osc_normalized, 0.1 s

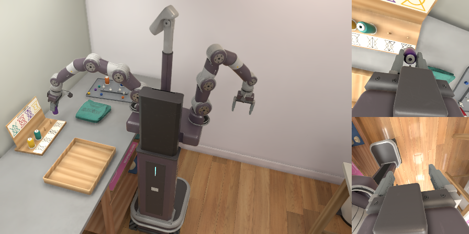R 168 -426 280, 0 0 -100, 0 -100 0, 94. L -23 741 152, -3 27 -96, 99 10 -1, 34. Base. Camera -1285 -294 1316, 76 14 -63, 24 -97 7

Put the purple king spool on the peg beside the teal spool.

[0.000, 0.000, 0.000, 0.000, 0.000, 0.000, -1.00, -0.132, 0.054, -0.031, 0.002, -0.008, 0.070, 0.39, 0.000, 0.000, 0.000]
